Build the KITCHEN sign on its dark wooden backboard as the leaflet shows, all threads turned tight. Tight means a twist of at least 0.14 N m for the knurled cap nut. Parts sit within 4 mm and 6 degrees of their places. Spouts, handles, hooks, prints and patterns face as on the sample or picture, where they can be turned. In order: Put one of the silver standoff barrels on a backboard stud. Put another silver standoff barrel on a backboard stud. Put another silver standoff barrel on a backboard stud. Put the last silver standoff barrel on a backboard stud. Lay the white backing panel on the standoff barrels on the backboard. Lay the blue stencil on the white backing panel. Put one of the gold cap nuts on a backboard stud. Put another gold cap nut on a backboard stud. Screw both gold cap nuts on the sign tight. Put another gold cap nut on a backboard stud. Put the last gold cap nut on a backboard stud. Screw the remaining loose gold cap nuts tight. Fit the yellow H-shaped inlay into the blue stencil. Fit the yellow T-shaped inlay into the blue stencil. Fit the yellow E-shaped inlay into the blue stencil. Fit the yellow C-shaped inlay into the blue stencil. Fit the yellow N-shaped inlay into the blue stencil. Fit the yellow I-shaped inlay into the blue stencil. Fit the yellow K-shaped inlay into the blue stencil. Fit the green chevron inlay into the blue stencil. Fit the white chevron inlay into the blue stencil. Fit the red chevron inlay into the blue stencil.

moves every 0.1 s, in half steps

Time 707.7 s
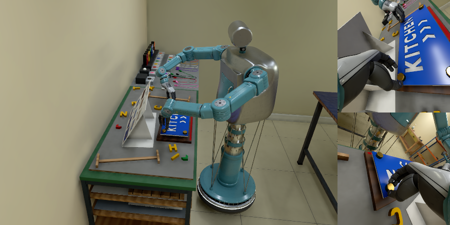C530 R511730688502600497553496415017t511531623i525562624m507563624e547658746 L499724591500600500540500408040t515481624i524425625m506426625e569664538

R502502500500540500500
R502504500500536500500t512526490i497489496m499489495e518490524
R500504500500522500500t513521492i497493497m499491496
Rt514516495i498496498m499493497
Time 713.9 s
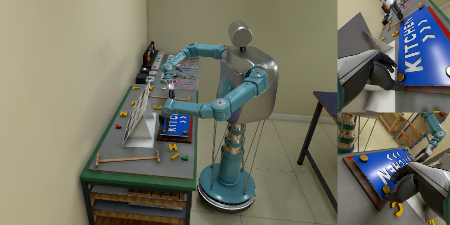C530 R511724688500600500517500401041t515519624i524575625m507575626e554654755 L499724591500600500540500408048t515489626i522415628m506436619e569664538

Lt500524497i494479496m501520456
Li495488496m501507472
hold
Lm500501496
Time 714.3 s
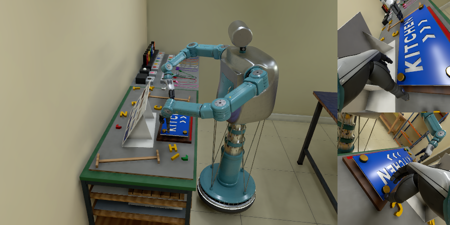C530 R511724688500600500517500401041t515519624i524575625m507575626e554654756 L499724591500600500540500408071t515512623i516395624m506456577e569664538

hold
hold
Lm500500499
L503500492500502500500t501492501i500511502
L511498465500508500500t501491501i500512502
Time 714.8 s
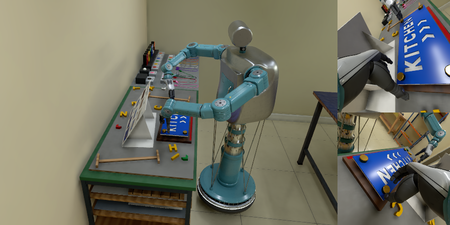C530 R511724688500600500517500401041t515519624i524575625m507575626e554654756 L499724590500600500539500408065t515508624i515400625m506457574e569664538

L518498438500516500500t500492501
L524498417500522500500t500494500i500505500e523494470
L528502409500524500500t500497500i500502500e523492470
L527512407498524500500t500492501i500507501m500500499
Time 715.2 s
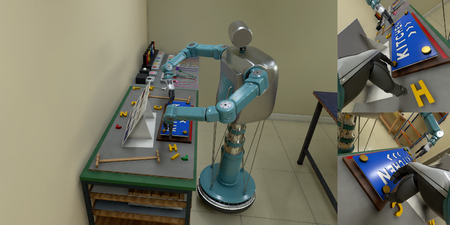C530 R511724688500600500517500401041t515519624i524575625m507575626e554654756 L504724573499600500525500403053t515501624i515408625m506457574e574663532

L525526419498522498500t500497500i500501500m500499500
L517540448500518498500m500500501
L510546475500514500500m500500501
L503530492500508500500
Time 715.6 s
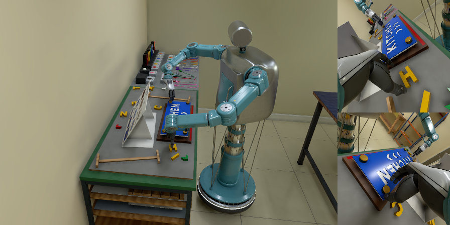C530 R511724688500600500517500401041t515519624i524575625m507575626e554654756 L508732563500600500513500401050t515498624i515409625m506456575e575666532

Li500499500
hold
hold
L498522500t500498500i500502500
L496542498t500494500i500505500
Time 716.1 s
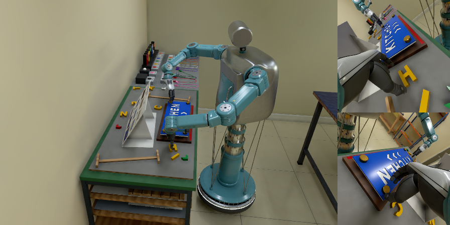C530 R511724688500600500517500401041t515519624i524575625m507575626e554654756 L508734563500600500512500401050t515498624i515409625m506456575e575667533

R500500500 L498546500i500505500
L498536500t500494500i500505500
L500522500498502500500t500495500i500505500
Lt500495500i500505500
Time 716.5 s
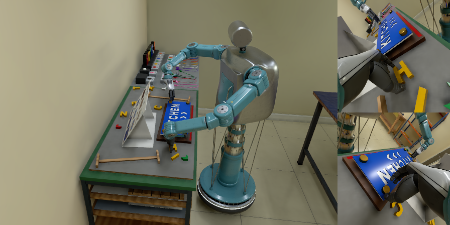C530 R511724688500600500517500401041t515519624i524575625m507575626e554654756 L507742563500600500512500401040t516491624i515415625m506456575e573671537

L500500500500500500500t500496500i500505500
Lt500496500i500505500
L500500500t500499500i500503500
Lt500493500i500508500m500500498
